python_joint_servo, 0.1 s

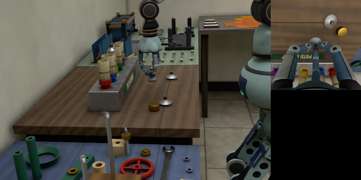R joints -12 26 112 -2 35 -47, 435 93 915, 0 0 -100, 49 87 0, 8, tips 0 -13 146, 10 5 146, -11 6 146. Torso joints 288. Base. Camera 252 1434 1352, 17 -92 -35, -98 -16 -6
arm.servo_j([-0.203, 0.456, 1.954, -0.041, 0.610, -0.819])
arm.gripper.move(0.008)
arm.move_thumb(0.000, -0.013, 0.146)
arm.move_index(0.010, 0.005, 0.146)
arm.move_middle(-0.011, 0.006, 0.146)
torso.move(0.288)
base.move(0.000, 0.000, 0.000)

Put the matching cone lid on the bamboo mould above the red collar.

arm.servo_j([-0.227, 0.458, 1.794, -0.036, 0.768, -0.802])
arm.gripper.move(0.000)
arm.move_thumb(0.000, -0.001, 0.140)
arm.move_index(-0.006, -0.002, 0.136)
arm.move_middle(0.004, -0.003, 0.136)
